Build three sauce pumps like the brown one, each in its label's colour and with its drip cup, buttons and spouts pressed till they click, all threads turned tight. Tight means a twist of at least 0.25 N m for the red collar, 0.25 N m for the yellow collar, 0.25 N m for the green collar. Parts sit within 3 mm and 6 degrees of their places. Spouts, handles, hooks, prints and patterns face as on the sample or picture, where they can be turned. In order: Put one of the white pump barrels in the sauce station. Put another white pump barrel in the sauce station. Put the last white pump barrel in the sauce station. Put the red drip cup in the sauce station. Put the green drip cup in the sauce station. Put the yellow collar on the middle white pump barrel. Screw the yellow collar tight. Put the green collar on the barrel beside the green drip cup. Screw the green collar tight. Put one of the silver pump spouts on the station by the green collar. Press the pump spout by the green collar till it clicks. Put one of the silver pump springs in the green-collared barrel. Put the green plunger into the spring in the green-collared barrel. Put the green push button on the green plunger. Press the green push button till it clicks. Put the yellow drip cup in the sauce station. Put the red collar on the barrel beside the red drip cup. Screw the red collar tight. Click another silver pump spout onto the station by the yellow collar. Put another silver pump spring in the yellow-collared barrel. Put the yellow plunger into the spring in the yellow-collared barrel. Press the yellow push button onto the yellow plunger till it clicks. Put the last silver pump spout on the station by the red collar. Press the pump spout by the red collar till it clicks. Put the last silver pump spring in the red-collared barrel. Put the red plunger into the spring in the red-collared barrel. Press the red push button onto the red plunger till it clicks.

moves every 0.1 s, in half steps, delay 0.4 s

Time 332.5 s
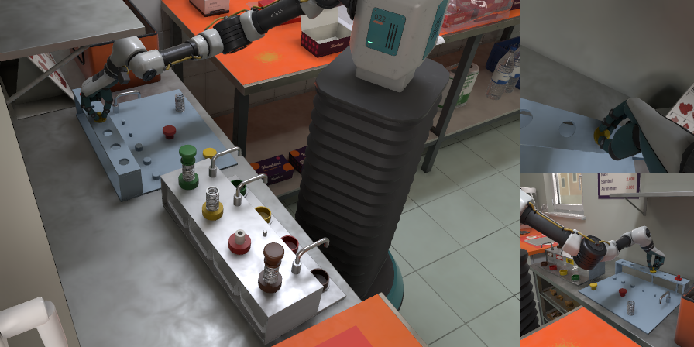C542 R399735562500600500402500483005t515535624i523554625m506557625r490540563l479539557e493690607

R504460499r500501497l500501498
R504460501
R502460501
R502462499t500513496i499494497r499501499l500501499
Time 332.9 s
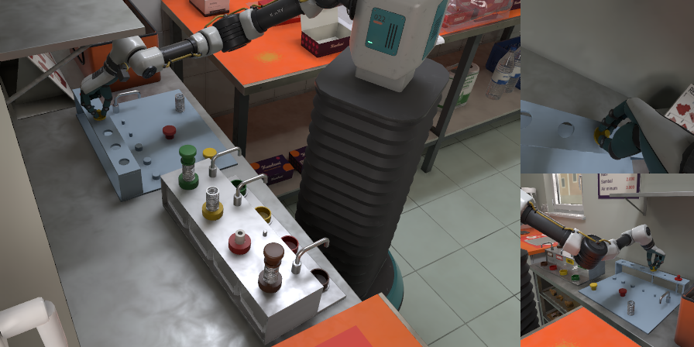C542 R398732563500600500402500483004t516535624i524554626m506556625r490540559l479539554e492688609

R502462499
R504462499
R504462501r500501499l500501499
R502462501
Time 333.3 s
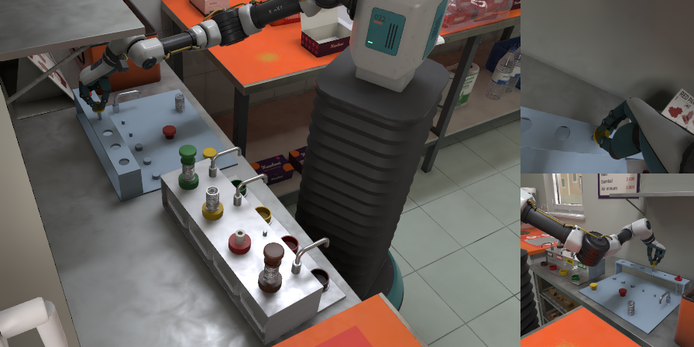C542 R398725563500600500401500483004t516535624i523554626m506556625r491541557l479540552e491684611

R509466493
R517470480500498500500
R535472461500492500500
R553472439500486500500
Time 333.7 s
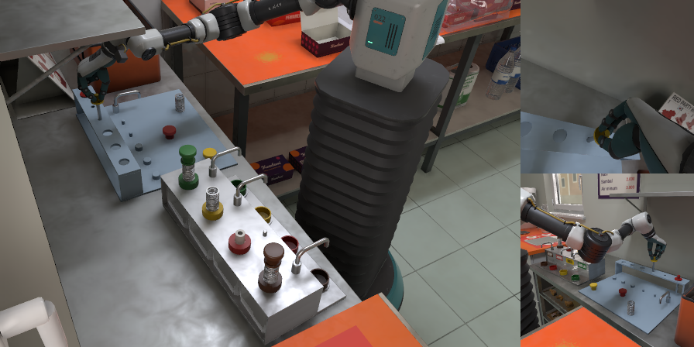C542 R398718563500600500402500483004t516535624i524553625m506556625r490542556l478542551e489681612

R567470421500484500500
R571466413498482501500
R572466411498482501500
R572468411499480502500
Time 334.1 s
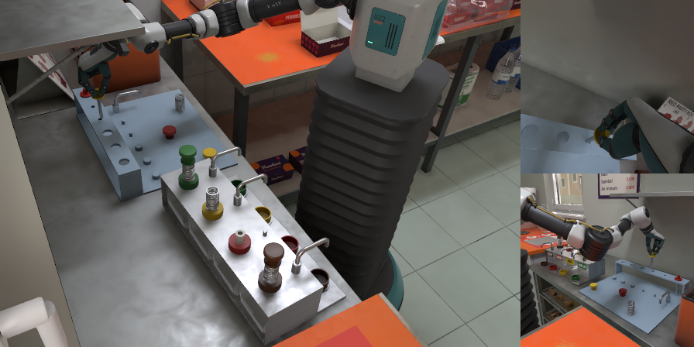C542 R403712557500600500402500479004t516535624i524553625m506556625r490542556l478542551e489681612

R574470410501480502500
R574472410501480502500
R572472409500478500500t499513496r500501500
R571474407502476499500
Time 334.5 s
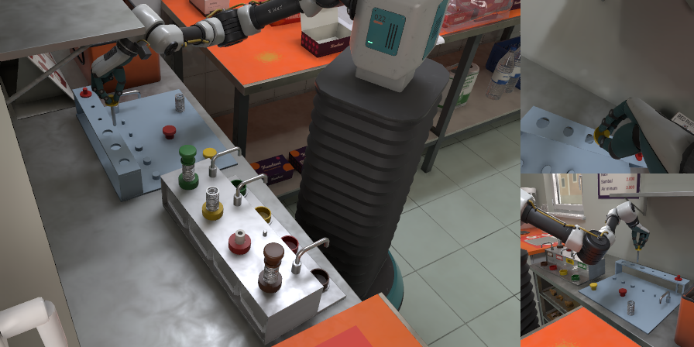C542 R417706540499600499405499467004t516535624i524553625m506556625r490542556l478542551e492689603

R569474407502476499500
R567476406502474499500
R564474405500470500500
R564472405500466500500
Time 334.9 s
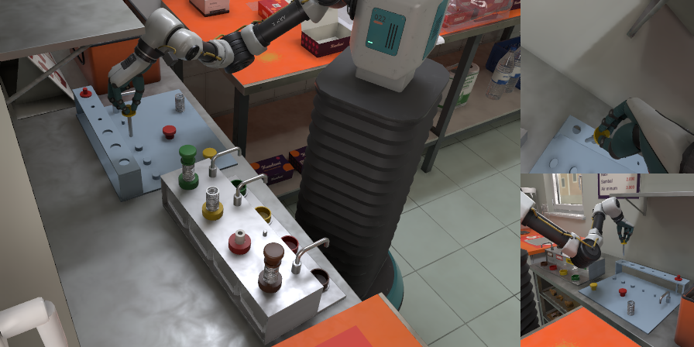C542 R432701522498600499411498454004t516535624i524553625m506556625r490543556l478542551e498699582

R567472408499466498500
R573472413499464498500
R581472419499464498500
R587474425500464500500
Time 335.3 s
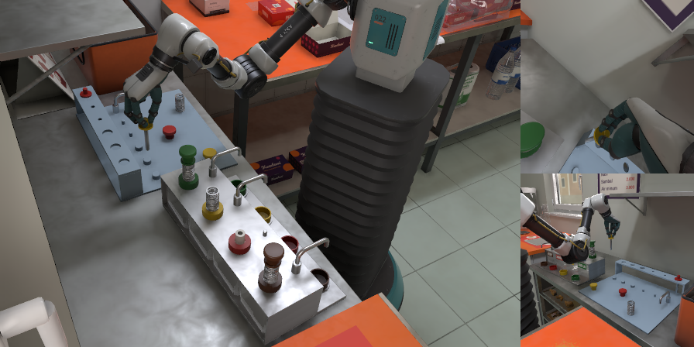C542 R445697502498600500422499437004t515535624i524553625m506556625r490543556l478542551e507701559

R587478432500466500500
R584480438499470498500
R576486447499474498500
R566490456500478500500
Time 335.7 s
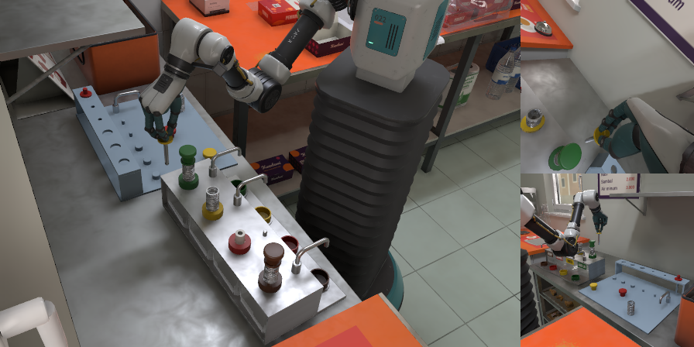C542 R461692485499600500441500420004t515535624i524553625m506556625r490543556l478542551e517698543

R555500466500484500500
R546508472500488500500
R532510482
R517504493
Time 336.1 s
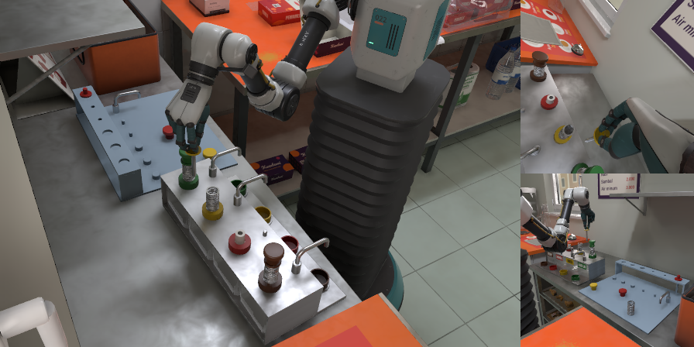C542 R477689473500600500458500409004t515535624i524553625m506556625r490543556l478542551e527696532

R504498501500500500500
hold
hold
R504504499
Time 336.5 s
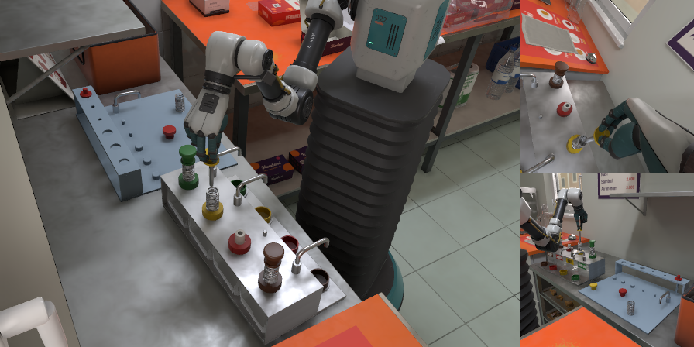C542 R485691468500600500465500406004t515535624i524553625m506556625r490543556l478542551e533696530

R506514498499500502500t498513495i499495498m500492496
R506524500
R504526501
R502528501
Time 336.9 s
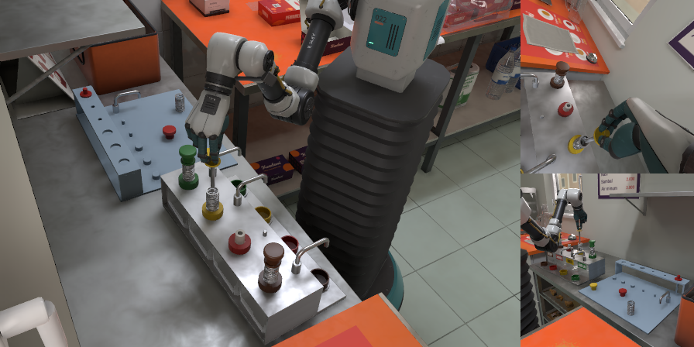C542 R485691468500600500465500406004t515535624i524553625m506556625r490543556l478542551e533696530

R502528499
R504524501
R504516501
R504512501
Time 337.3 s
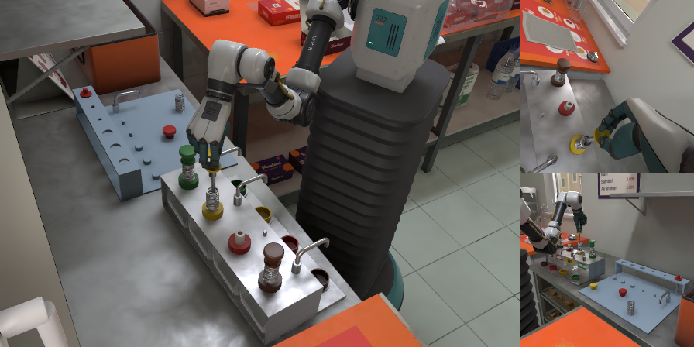C542 R485696468499600500465499406004t515535624i524553625m507556625r490543556l478542551e535700532

R502512499
hold
R502502501
hold
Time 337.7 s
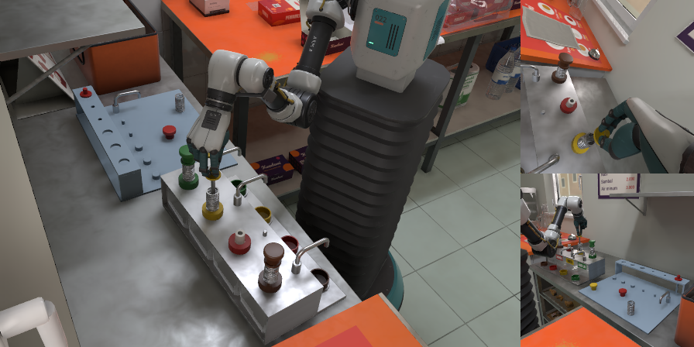C542 R485701468499600500465499406004t515535624i524553625m507556625r490543556l478542551e537702534

hold
hold
R504514501
R504530501
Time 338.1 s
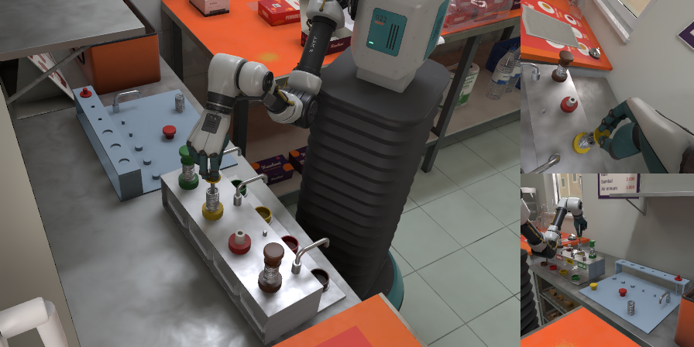C542 R485703468499600499465499406004t515535624i524553625m507556625r490543556l478542551e537702535

R504542501
R502542499
R502534499
R502526501t500510497i499497499m499494497
R502514501t500503499i500499500m500498499
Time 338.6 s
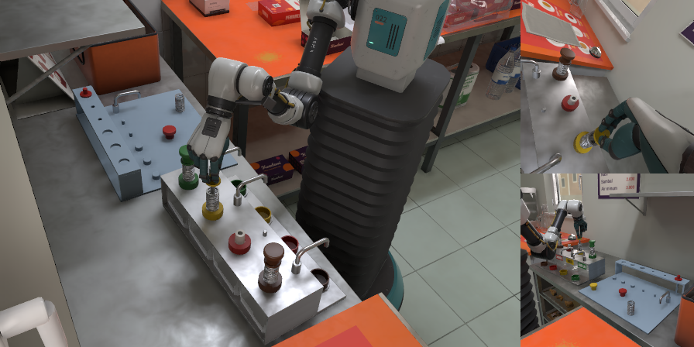C542 R485707468499600499465499406004t515535624i524553625m507556625r490543556l478542551e538705536

R502508501t500499500i500501500m500501500
R502506501500500500500t500496500i500503500m500503500
Rt500495500i500505500m500505500
Rt500490500i501513500m500511500r500500503l500498504
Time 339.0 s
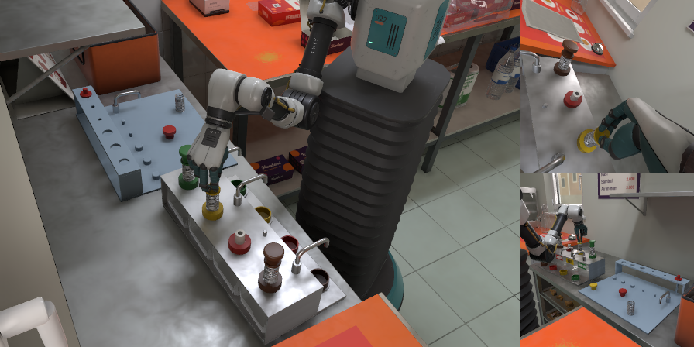C542 R485712468499600499465499406005t515535624i524553625m506557625r490543556l478542551e539706538

Rt500488501i501515500m500511500r500499504l500499503
Rt500495501i500516501m500510501r500498507l501498505
R502498499t500501500i499512501m500507501l500500503
R504478499t500503500i499503501r500500503l500500503
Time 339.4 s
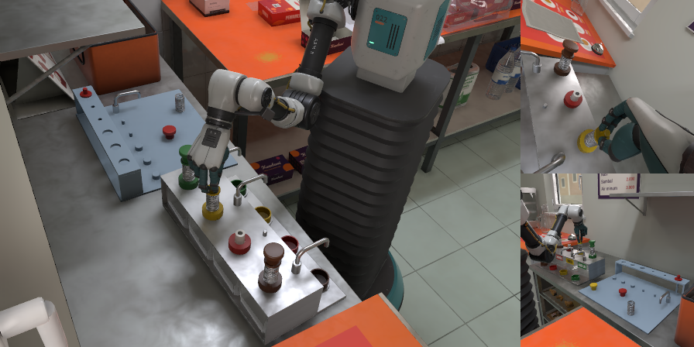C542 R485713468499600499465499406014t515530624i524557624m506561624r490543557l478541552e539707539

R505460503i500496501r500500502l500500502
R504452513500498500500i500494500m500498500r500500502
R505458532t500490500i500506500m500506500
R506468563500498500500t500485500i500513500m500511500r500499501l501500501
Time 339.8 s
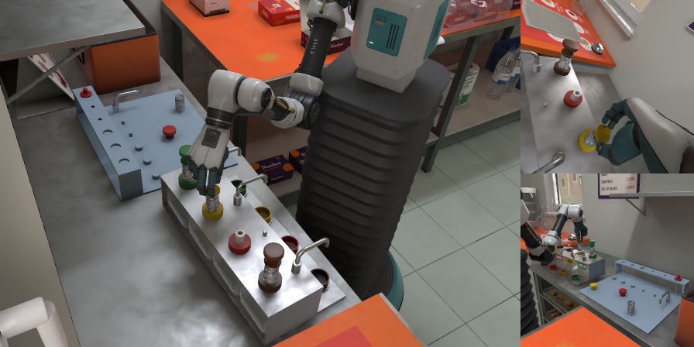C542 R485712468499600499465499406031t515526624i524573625m506571625r490541563l478540557e539706538

R507478591m500510500
R508488608500502500500t500494500
R505494613500510500500l500499501
R501502614500520500500
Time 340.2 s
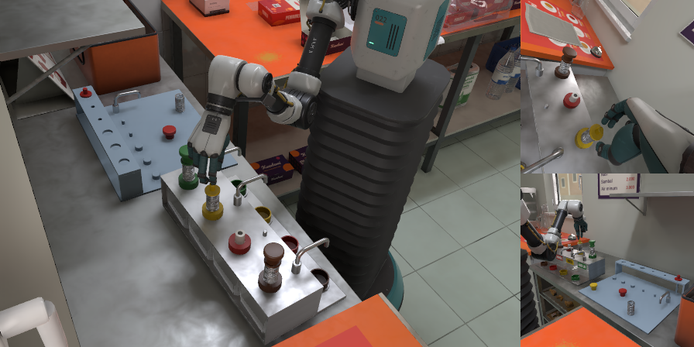C542 R485704474499600499466499406043t515518624i524576626m506577625r490541565l478540558e536706539

R495512612499526498500
R486532604501530498500
R480548597502528499500
R477562588502520499500
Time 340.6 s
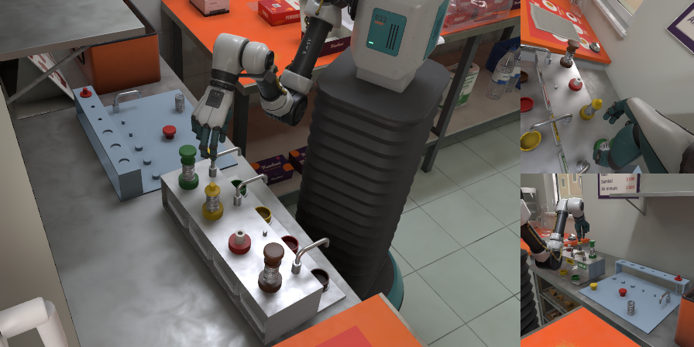C542 R485703497498600498460498408055t515512624i524582626m506582625r490540566l479539560e530714557

R480570583502514499500
R485576579503512497500
R491578579501512498500
R497578578500514500500
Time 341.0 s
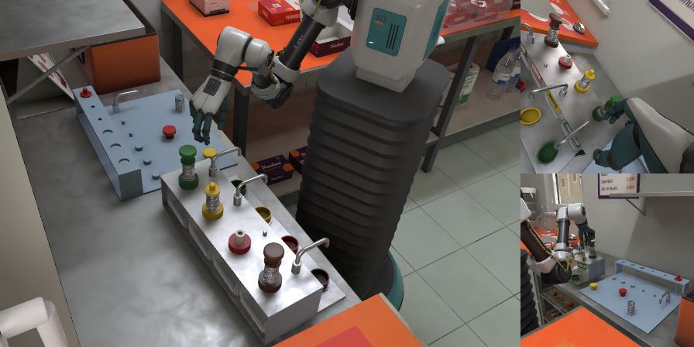C542 R481712517499600499444499417055t515512624i524582626m506582625r490540566l479539560e522717591

R503580576500514500500
R508582571500510500500
R507580562
R508568543500498500500
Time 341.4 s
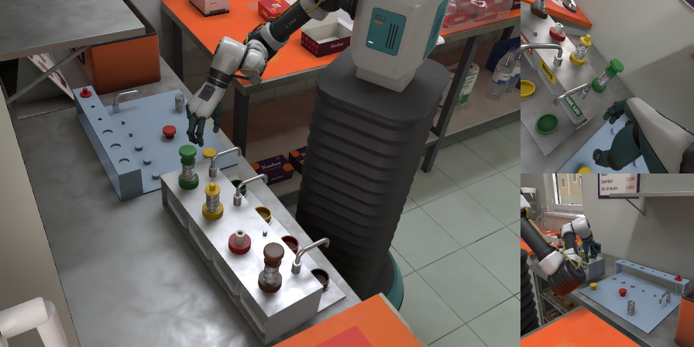C542 R478728534500600501437500423055t515512624i524582626m506582625r490540566l479539560e513699628

R505552526500496500500
R503528510500496500500
hold
hold
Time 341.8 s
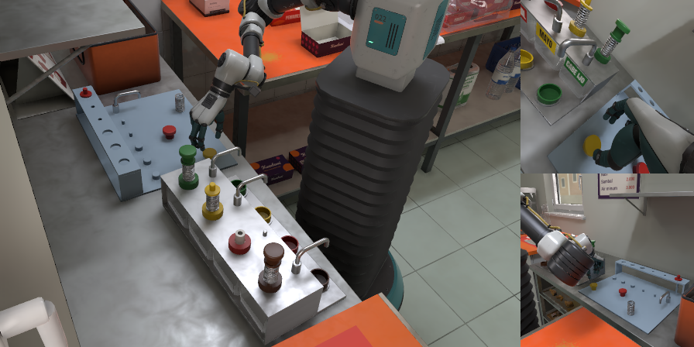C542 R479744547500600501434500425055t515512624i524582626m506582625r490540566l479539560e513684643

R501498498
hold
R501502498
R501514496
